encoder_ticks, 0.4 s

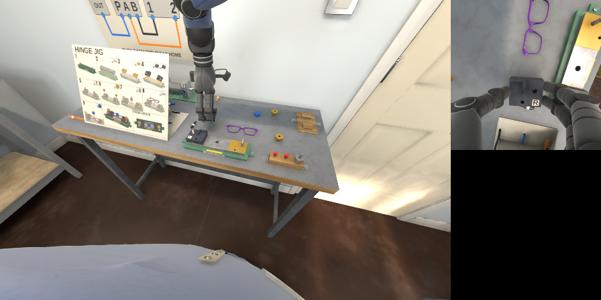R joints 134 -8 -111 100 -55 37 6, 583 286 75, 1 0 -100, -96 -27 -1, 57, tips 0 -40 176, 15 40 178, -15 40 178. Torso joints 463. Base. Camera 129 30 426, 61 25 -75, 38 -93 0
3569,1957,781,3183,1427,2471,2117,57,0,-40,176,15,40,178,-15,40,178,463,0,0,2048

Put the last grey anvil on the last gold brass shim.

3631,1999,771,3249,1472,2499,1923,43,0,-8,166,15,14,172,-15,14,172,463,0,0,2048
